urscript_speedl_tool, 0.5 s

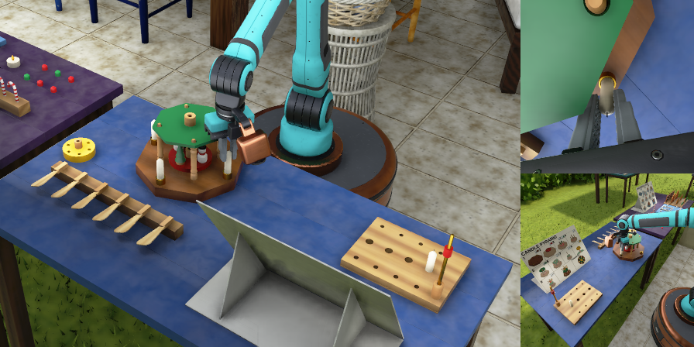R -27 1128 1496, -1 100 0, 90 1 43, 16. Camera 1230, 3 62 78, 100 -5 0

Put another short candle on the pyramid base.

speedl(in_tool([0.000, 0.000, 0.014, 0.00, 0.00, 0.00]), a=5)
rq_move(184)
